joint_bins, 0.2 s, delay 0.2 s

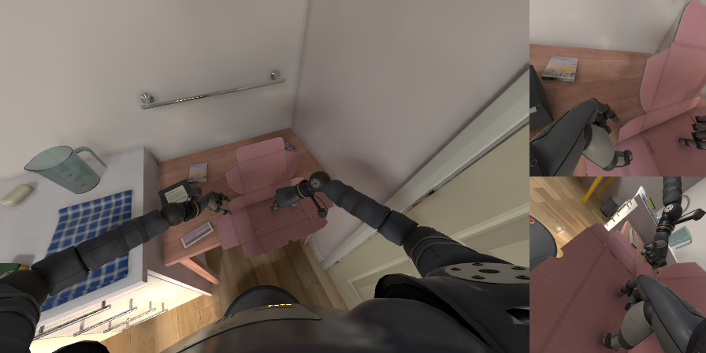R joints 22 40 -44 93 74 -57 -75, 467 -151 17, 25 3 -97, -8 100 1, 49, tips 13 2 124, 14 88 126, 6 44 73, -10 40 65, -22 39 58. L joints 39 45 -76 95 47 -22 81, 498 76 45, -12 -75 -65, -97 -5 24, 36, tips 15 -11 124, 15 -82 125, 6 -44 75, -10 -40 66, -21 -39 60. Torso joints 787. Base. Head -10 52. Camera 120 -13 692, 61 -11 -79, -17 -98 0

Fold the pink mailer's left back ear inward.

128 128 128 128 128 128 128 69 128 123 128 128 132 128 128 128 127 128 128 127 128 128 127 123 127 134 139 116 117 135 97 128 128 128 128 128 128 128 128 128 128 128 128 128 128 128 128 128 128 128 128 128
